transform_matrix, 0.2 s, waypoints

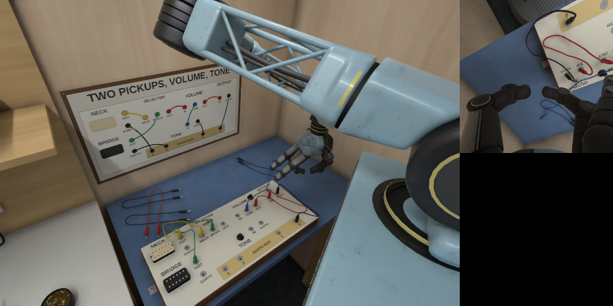R 311 -395 144, 0 0 -100, 75 66 1, 19, tips 0 -22 158, 30 124 157, 0 20 160, -30 125 157. Base. Camera 182 341 724, 44 -68 -59, -84 -55 2
matrix: -0.658 0.753 0.004 0.311 0.753 0.658 0.005 -0.395 0.001 0.006 -1.000 0.144; gripper: 0.019; thumb: 0.000 -0.022 0.158; index: 0.030 0.124 0.157; middle: 0.000 0.020 0.160; ring: -0.030 0.125 0.157
base: 0.000 0.000 0.000

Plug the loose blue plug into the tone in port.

matrix: -0.644 0.765 0.004 0.317 0.765 0.644 0.005 -0.399 0.001 0.006 -1.000 0.144; gripper: 0.018; ring: -0.030 0.125 0.156
